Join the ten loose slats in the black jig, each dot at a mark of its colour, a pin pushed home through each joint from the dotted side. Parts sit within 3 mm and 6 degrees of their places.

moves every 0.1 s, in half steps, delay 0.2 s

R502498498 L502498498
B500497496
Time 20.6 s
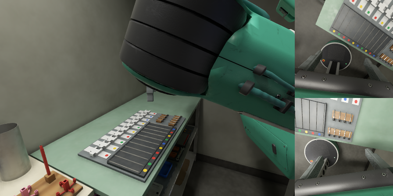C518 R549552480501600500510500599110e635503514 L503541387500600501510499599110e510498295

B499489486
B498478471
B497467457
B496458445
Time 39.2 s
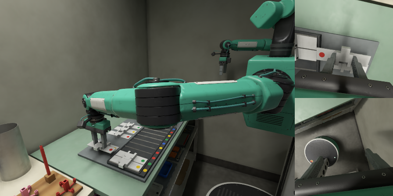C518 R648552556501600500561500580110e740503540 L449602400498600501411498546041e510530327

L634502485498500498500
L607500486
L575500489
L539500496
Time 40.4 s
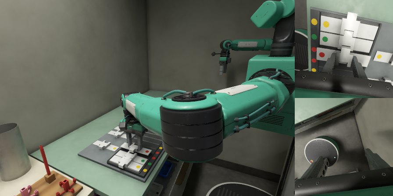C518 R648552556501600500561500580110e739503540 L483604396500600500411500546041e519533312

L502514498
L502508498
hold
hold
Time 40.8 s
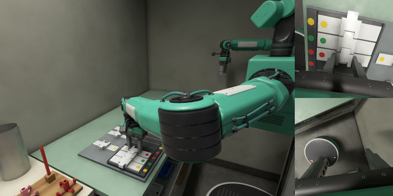C518 R648552556501600500561500580110e739503540 L483608396500600500411500546041e519533313

hold
hold
L502500498500500500513
hold
hold
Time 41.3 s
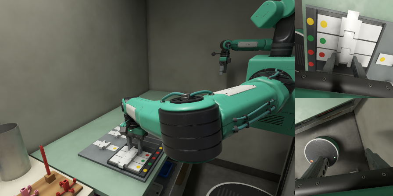C518 R648552556501600500561500580110e739503540 L483608396499600500411499546051e519534312

hold
L500488500
L500466500
L491462517
L473478546e468478548
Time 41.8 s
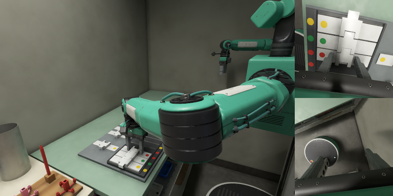C518 R648552556501600500561500580110e739503540 L483608396499600500411499546054e519533312

L454496576500500500503
L443504592
L442506596
L440506596
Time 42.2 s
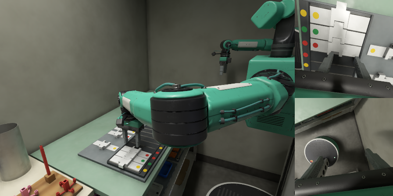C518 R648552556501600500561500580110e739503540 L475603407500600500411500546057e510529327

L443504594
L443506594e466500612
L451504581e477500596
L464502559e487502569
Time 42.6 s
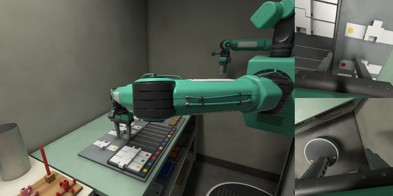C518 R648552556501600500561500580110e740503540 L463605427500600500411500545057e502529349

L481502531
L492498511
hold
hold
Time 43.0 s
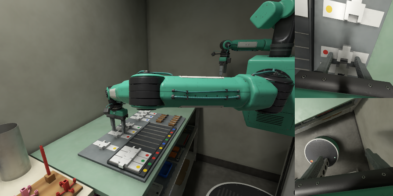C518 R648553556501600500561500580110e740503540 L456606438500600500411500546057e500529359

hold
L500512498
L500524498
L501526496
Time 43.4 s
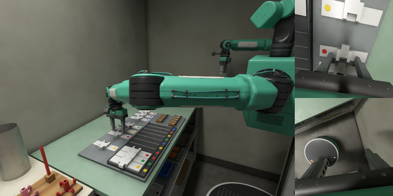C518 R648552556501600500561500580110e740503540 L456606439499600500411499546057e500529359

L500520498
L500512498
L502504498502500500474
hold
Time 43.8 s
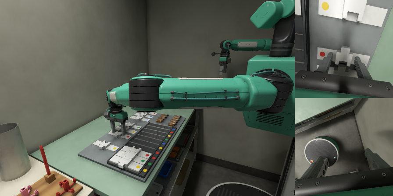C518 R648552556501600500561500580110e740503540 L456611439500600500411500546057e500532360

hold
hold
L500494498
L500470498
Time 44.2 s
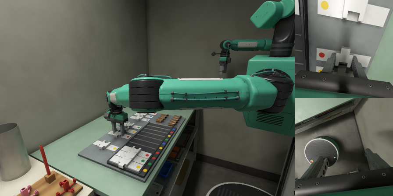C518 R648552556501600500561500580110e740503540 L456611438500600501411499546041e500532359

L505448493
L529450468
L559470436498500500500
L579486409e526490399
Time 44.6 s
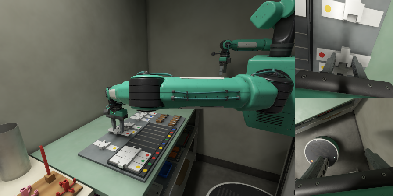C518 R648553556501600500561500580110e740503540 L458604436499600501411499546041e501529355

L591496399e535494390
L595502397
L590502401499500496500
L571500422
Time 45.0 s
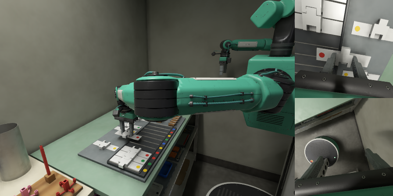C518 R648552555501600500561500580110e740503540 L473602419499600501411499546041e506527337

L551502445
L527500472
L510500489
hold
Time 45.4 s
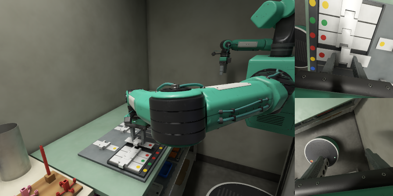C518 R648552555501600500561500580110e739503540 L487603405500600500411500546041e515531318

hold
L500504498502500502500
L500510498
L500516498
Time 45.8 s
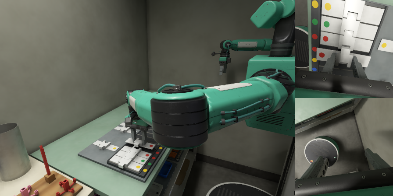C518 R648552556501600500561500580110e739503540 L487603404500600500411500546041e516531318

L500520500
L502518500
L502514498
L502508498
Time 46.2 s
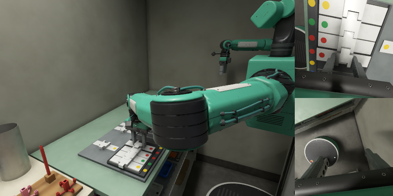C518 R648552556501600500561500580110e739503540 L487607404500600500411500546041e515532318

hold
hold
hold
L500502498500500500513
hold
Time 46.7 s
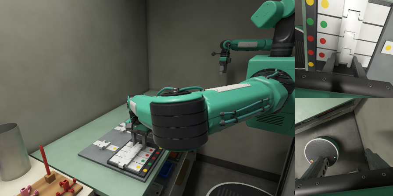C518 R648552556501600500561500580110e739503540 L487608404500600501411499546041e515532318

hold
hold
L502486500
L502464500
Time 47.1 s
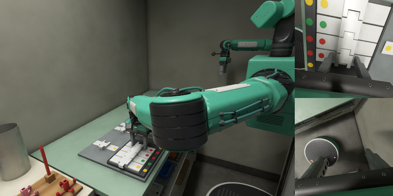C518 R648552556501600500561500580110e739503540 L487609404500600501411500546054e515533318

L479462505e494486511
L437480512e481484533
L400498521500500500503e469484554
L379506526
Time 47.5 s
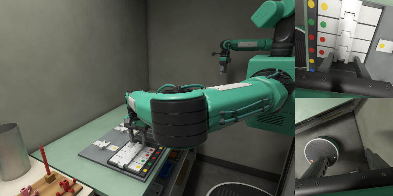C518 R649552555501600500561500580110e740503540 L481603406500600501411499546054e514530320

L374506527
L376506527
L391506523
L418504518
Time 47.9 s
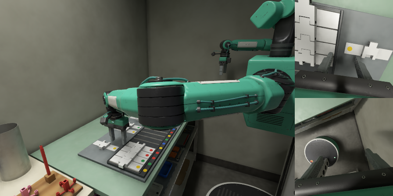C518 R648552556501600500561500580110e739503540 L458605410500600501411500545057e508529331

L452502509
L481498503
hold
hold
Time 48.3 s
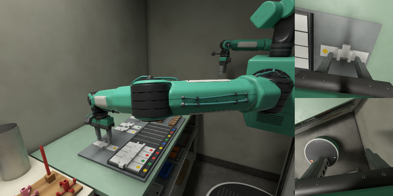C518 R648552556501600500561500580110e740503540 L443606414500600501411500545057e503531345

hold
L500512498
L500524498
L502526498
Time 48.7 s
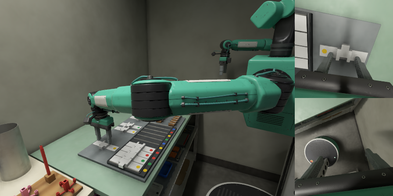C518 R648552556501600500561500580110e740503540 L443606414500600501411499546057e503531345

L502520498
L502510498
L500502500
hold
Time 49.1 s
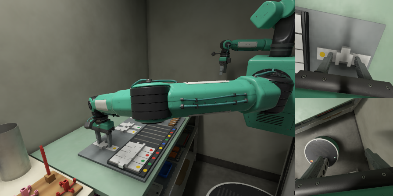C518 R648552556501600500561500580110e740503540 L443611413500600501411499546057e503533345

L502500500500500502474
hold
hold
L500496498
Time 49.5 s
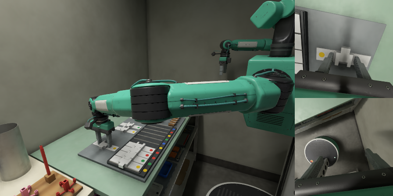C518 R648552556501600500561500580110e740503540 L443611414499600500411499546044e503533345

L500482498e499488504
L500456498
L520448499
L553460498
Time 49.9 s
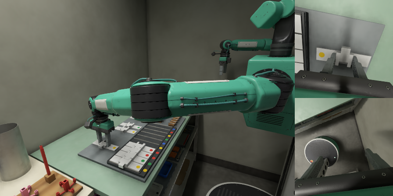C518 R648552556501600500561500580110e740503540 L443609414499600500411499545041e503532345

L584478495
L604490496500500498500
L612500495
L616502496e519498458
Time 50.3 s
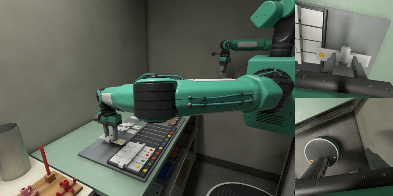C518 R648552556501600500561500580110e740503540 L455602413498600501411498546041e505528338

L616502496e518496462
L612500497
L596500497498498498500
L569500497
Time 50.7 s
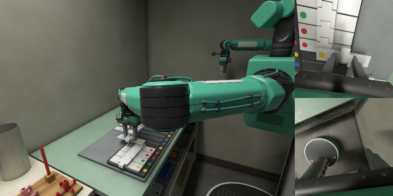C518 R648552556501600500561500580110e740503540 L479603413499600501411499546041e510528328

L541500498500500498500
L518500499
hold
hold
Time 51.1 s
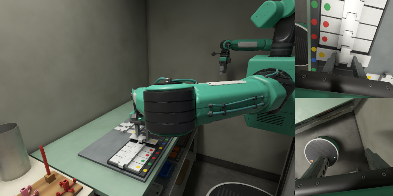C518 R648552556501600500561500580110e739503540 L491603413500600500411500545041e512529324

hold
L500504500
L500512500
L502518500
L502520498
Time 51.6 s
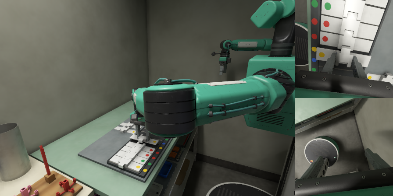C518 R648552556501600500561500580110e739503540 L491604413500600500411500545041e512529324

L500518498
L500514498
L502508498
hold
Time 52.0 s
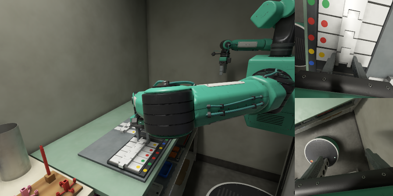C518 R648552556501600500561500580110e740503540 L491608413500600500411500545041e511530325

L502500498500500500500
hold
L502500498500500500513
hold
hold
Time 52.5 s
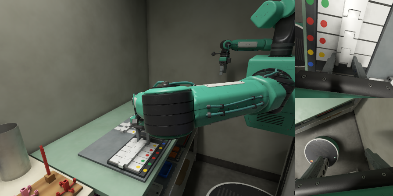C518 R648552556501600500561500580110e739503540 L491609413499600500411499545041e511531325

hold
L500494498
L500476498
L499462506
L495470546e478480547
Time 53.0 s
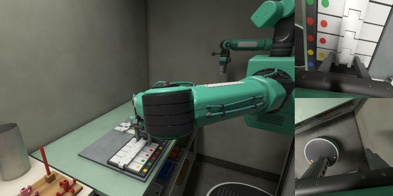C518 R648552556501600500561500580110e740503540 L491609413499600500411499545054e511531325

L490486590500500500503e459478593
L485498621e453480622
L485504633
L485504635
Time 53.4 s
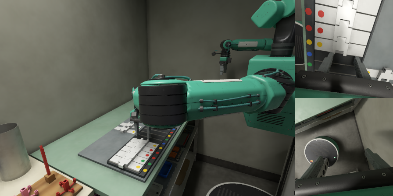C518 R648552555501600500561500580110e739503540 L490603425500600500411500545057e505526340

L487504636
L485502635
L485504635e496506639
L483504635e507506639
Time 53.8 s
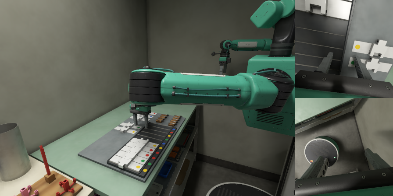C518 R648552556501600500561500580110e740503540 L486604451500600500411500545057e500526362

L484502629e514518632
L486500601e517516608
L491502567e517512575
L493498531e509512536
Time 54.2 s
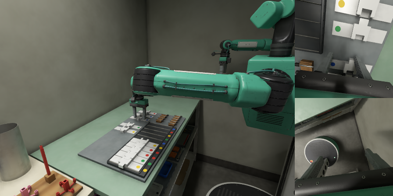C518 R648552556501600500561500580110e740503540 L483605479500600500411500545057e501528390

L497498508e502508510
Le501500504
hold
hold
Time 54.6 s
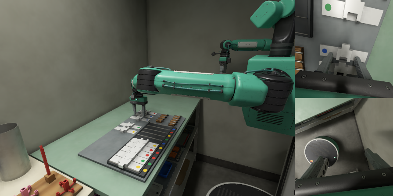C518 R648552556501600500561500580110e740503540 L482605489500600500411500545057e503529400

L500510498
L498524498
L499528496500502500500
L501520496
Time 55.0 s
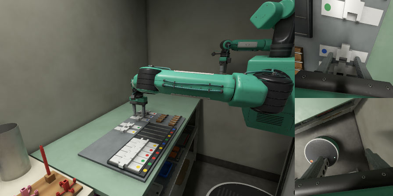C518 R649552556501600500561500580110e740503540 L482606489499600501411499545057e503530400

L500510498
L500504498502500500474
hold
hold
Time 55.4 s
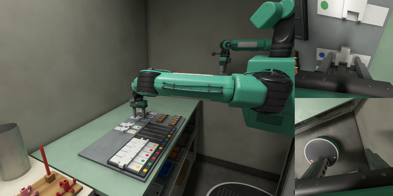C518 R648552556501600500561500580110e740503540 L481611489500600500411499546057e503532401

hold
L500494498
L500470498
L501448492
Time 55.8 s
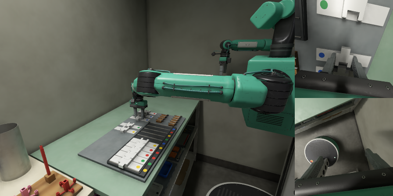C518 R648552556501600500561500580110e740503540 L482611489500600501411499546041e503532400

L508448459
L516466422
L521484394
L525496378
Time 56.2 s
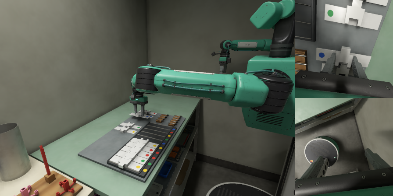C518 R648553556501600500561500580110e740503540 L483602481499600501411499546041e501527391

L526500372498498498500
L526500371
L528500373e510494384
L528502373
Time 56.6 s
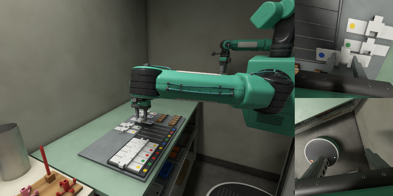C518 R648552556501600500561500580110e740503540 L488602456499600501411499545041e500525365

L526502372498500498500
L525502378
L521500406
L514500437
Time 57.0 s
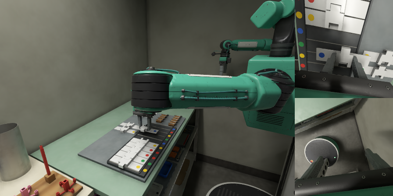C518 R648552556501600500561500580110e740503540 L493603433500600501411500545041e503525346

L507500469
hold
L502498498
L502498498
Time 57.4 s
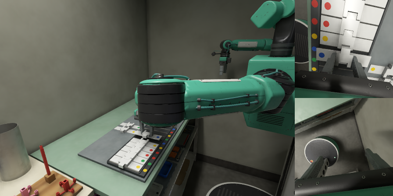C518 R648552556501600500561500580110e739503540 L496603422500600500411500545041e508528332

hold
L500504498
L500512500500502502500
L500518500
L500520498
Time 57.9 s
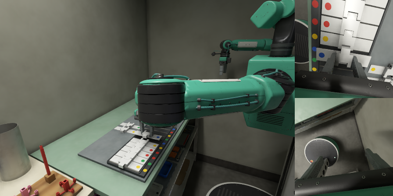C518 R648552556501600500561500580110e740503540 L496603422500600500411500545041e508528332

L502518498
L502516498
hold
L500502498
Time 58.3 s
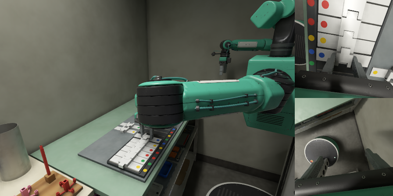C518 R648552556501600500561500580110e740503540 L496608422500600500411500546041e508529332

hold
hold
L500500498500500500513
hold
hold
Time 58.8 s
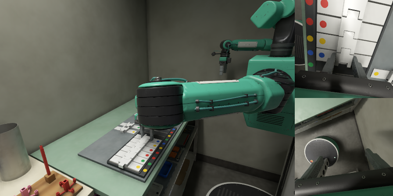C518 R648552556501600500561500580110e740503540 L496609422499600500411499546042e508530332

hold
L502486498e499492504
L502466498e502484498
L491462517e496480515
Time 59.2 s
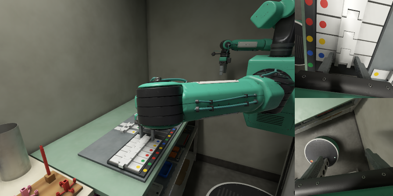C518 R648552556501600500561500580110e740503540 L496609421499600500411499546054e508530332

L473480546
L454496574500500500503
L443504590
L440504596
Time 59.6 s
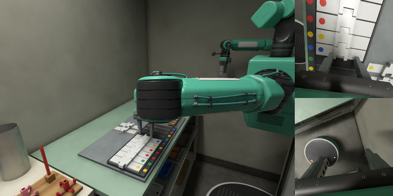C518 R649552555501600500561500580110e739503540 L492603428499600500411499546054e505526341

L440504598e477502610
L441504594e485500607
L441504592
L449504579
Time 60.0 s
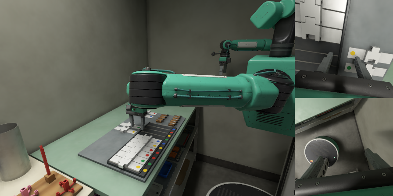C518 R648552556501600500561500580110e740503540 L480604445500600500411500546057e500526357

L465500557
L481500529
L490498511
hold
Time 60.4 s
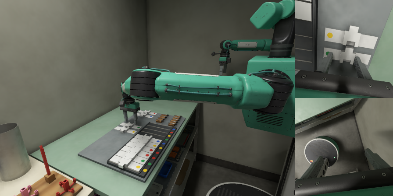C518 R648553556501600500561500580110e740503540 L470606463500600500411500546057e499528378

hold
hold
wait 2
L501498496
hold
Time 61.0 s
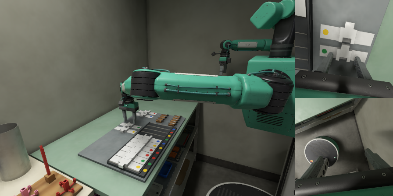C518 R648552556501600500561500580110e740503540 L469605464499600500411499546057e499529378

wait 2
L500512498
L500524498
L500526498
L500520498
L500510498
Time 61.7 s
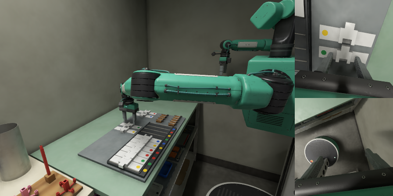C518 R648552556501600500561500580110e740503540 L469609464499600500411499546057e499531378

L502504498500500500474
hold
hold
hold
